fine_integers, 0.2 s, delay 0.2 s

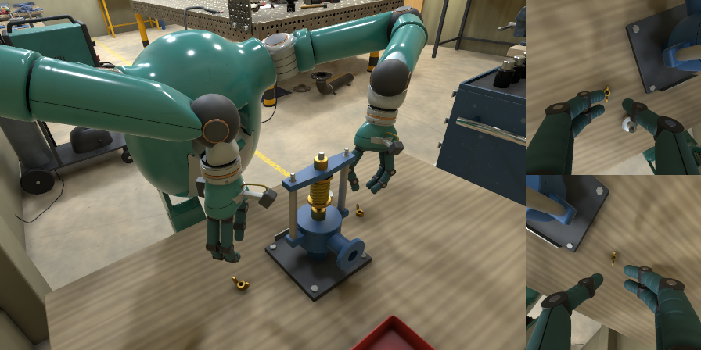R 451 -150 123, 0 1 -100, 62 -79 0, 28, tips 0 -23 146, 12 23 147, -12 23 147. L 455 187 95, 4 -19 -98, -42 -89 16, 24, tips 0 21 146, 12 -20 147, -12 -20 147. Base. Camera 822 -314 536, -70 44 -56, 57 82 -6
45052,-15011,12275,-29647,-10226,-53,2844,0,-2290,14558,1152,2264,14655,-1151,2265,14660,45482,18669,9538,28912,-6272,1204,2392,0,2119,14552,1151,-1971,14676,-1151,-1994,14683,0,0,0

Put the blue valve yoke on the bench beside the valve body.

45262,-14616,23544,-29140,-11671,27,2884,0,-2386,14555,1152,2305,14665,-1152,2318,14656,46475,18664,16444,22669,-10082,3887,2444,0,2107,14553,1152,-2025,14670,-1152,-2032,14678,-1,0,-1
